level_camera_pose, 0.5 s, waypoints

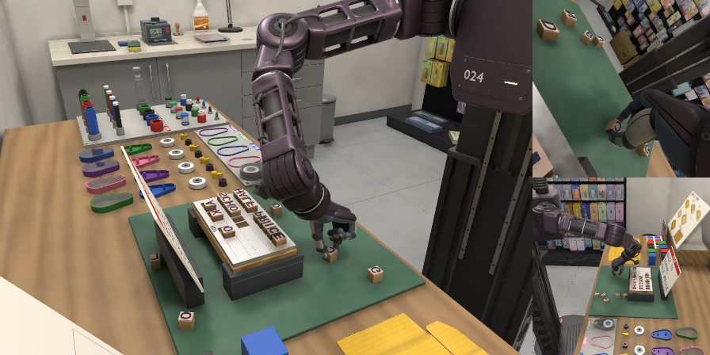R 116 460 608, 12 99 -13, 73 0 68, 8, tips 13 24 105, 13 55 106, 5 36 62, -8 34 55, -18 33 50. Base. Camera 491, 0 46 89, 100 0 0
R529615402512599487573500568008t500500500i500500500m500500500r500500500l500500500 B500500500

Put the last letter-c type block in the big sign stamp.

R529615402512599487573500568000t501514495i502485495m500500497r500500498l501500498
